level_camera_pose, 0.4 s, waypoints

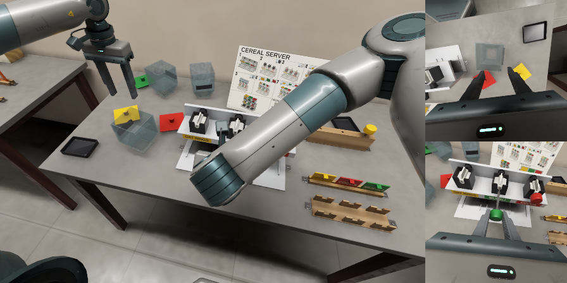R 48 472 356, 16 70 70, 97 0 -23, 34. L -297 406 578, 0 100 0, -97 0 23, 66. Base. Camera 639, 0 75 66, 100 0 0
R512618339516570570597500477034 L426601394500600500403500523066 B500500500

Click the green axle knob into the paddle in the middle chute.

R514618348515570570598500478025 L426601395
